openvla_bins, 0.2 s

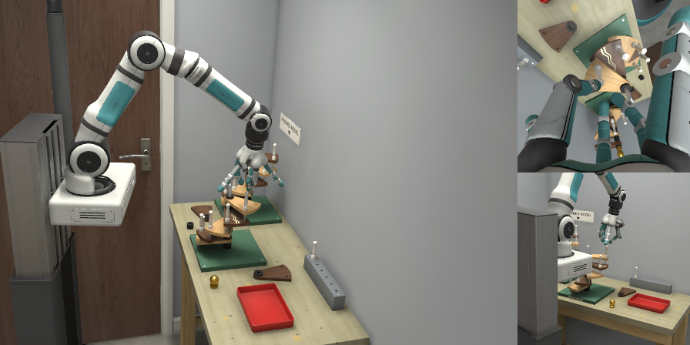R -41 40 1765, -17 84 52, -36 -54 76, 24, tips 0 -20 147, 110 -35 132, 12 16 146, -12 17 146, -113 -37 129. Base. Camera 1017, 7 -92 -38

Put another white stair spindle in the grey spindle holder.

127 139 133 128 128 128 40 128 128 128 128 128 128 128 128 128 128 128 128 128 128 128 128 128 128
